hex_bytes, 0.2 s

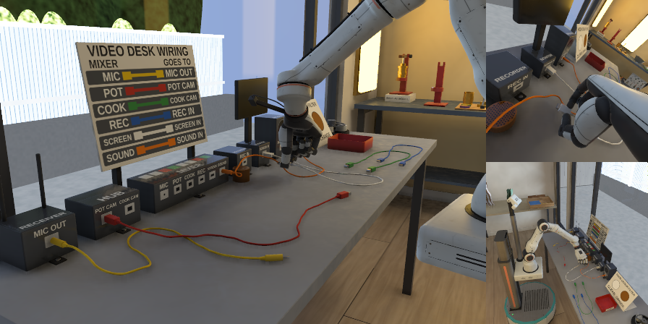R 137 335 1241, -10 99 6, 39 -1 92, 2, tips 25 54 154, 25 90 155, 9 62 90, -14 59 81, -31 59 73. Base. Camera 372, 0 25 97, 100 0 0

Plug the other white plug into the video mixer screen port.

7D361575A8118677D5FFF800800800800800800800800800800800800800800800800800800
